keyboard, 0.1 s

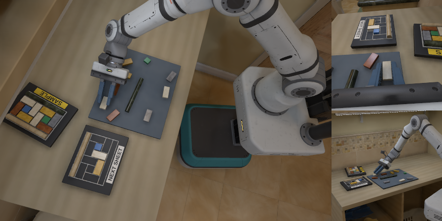R -97 695 262, -19 57 -80, -97 0 23, 20. Camera 733, 15 94 32, 99 -16 0

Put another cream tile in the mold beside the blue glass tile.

> d1 r10 s8 x4
